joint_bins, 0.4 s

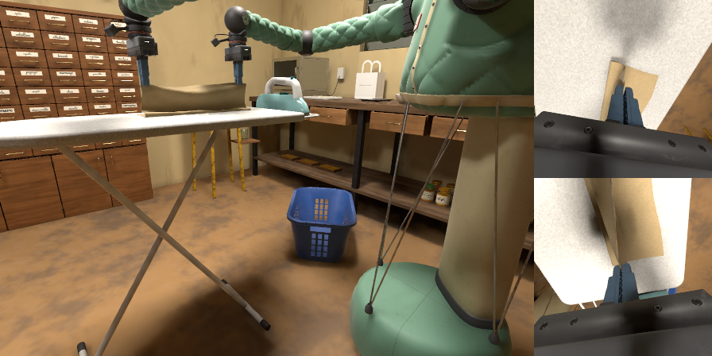R joints 83 45 -83 109 86 -94 18, 737 -165 987, 0 0 -100, 72 -70 0, 2. L joints 87 22 -87 67 86 -91 93, 975 88 985, 0 0 -100, 74 -67 0, 2. Torso joints 665. Camera 484 986 981, 12 -94 -31, -99 -12 0

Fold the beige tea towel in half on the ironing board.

123 128 126 127 123 132 127 5 123 127 128 126 125 131 127 0 128
